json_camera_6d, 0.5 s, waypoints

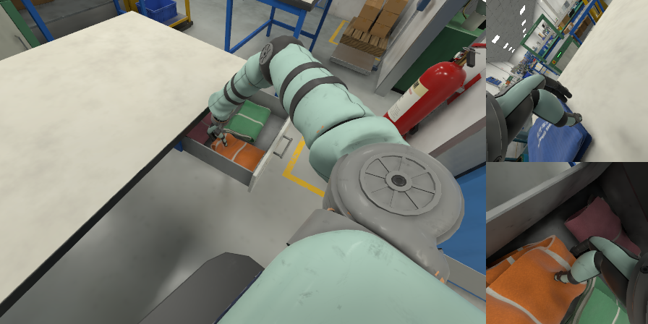R -86 -73 808, 36 66 66, -81 -13 57, 15, tips 12 22 106, 18 50 106, 3 50 107. L -549 138 193, -24 43 87, 64 74 -19, 35, tips 13 -15 105, 17 -63 106, 3 -63 106. Base. Head -43 49. Camera 1306, 12 -55 -83
{"right": {"position": [-0.086, -0.073, 0.808], "rotation": [-0.457, 0.742, -0.490, -0.814, -0.126, 0.568], "gripper": 0.015, "thumb": [0.012, 0.022, 0.106], "index": [0.018, 0.050, 0.106], "middle": [0.003, 0.050, 0.107]}, "left": {"position": [-0.549, 0.138, 0.193], "rotation": [0.730, -0.514, 0.451, 0.641, 0.744, -0.190], "gripper": 0.035, "thumb": [0.013, -0.015, 0.105], "index": [0.017, -0.063, 0.106], "middle": [0.003, -0.063, 0.106]}, "base": [0.000, 0.000, 0.000], "head": [-0.751, 0.851]}

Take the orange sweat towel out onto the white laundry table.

{"right": {"position": [-0.085, -0.074, 0.806], "rotation": [-0.457, 0.742, -0.491, -0.813, -0.126, 0.568], "gripper": 0.000, "thumb": [0.013, 0.029, 0.104], "index": [0.018, 0.039, 0.104], "middle": [0.004, 0.041, 0.105]}, "left": {"position": [-0.549, 0.138, 0.193], "rotation": [0.730, -0.513, 0.452, 0.641, 0.744, -0.191], "gripper": 0.035, "thumb": [0.013, -0.015, 0.105], "index": [0.017, -0.063, 0.106], "middle": [0.004, -0.063, 0.106]}, "base": [0.000, 0.000, 0.000], "head": [-0.749, 0.851]}
